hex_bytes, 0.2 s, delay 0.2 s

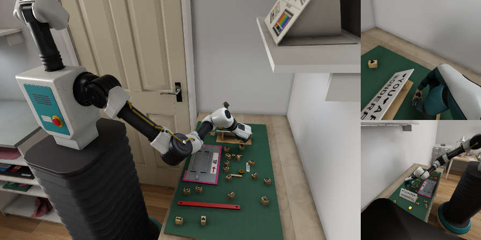R 262 713 937, 6 94 34, 99 -1 -17, 10, tips 15 30 124, 15 64 125, 6 45 63, -10 42 56, -22 41 51. Base. Camera 789, -4 52 85, 100 9 0

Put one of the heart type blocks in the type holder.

81577B80F9017F0559FFF800800800800800800800800800800800800800800800800800800
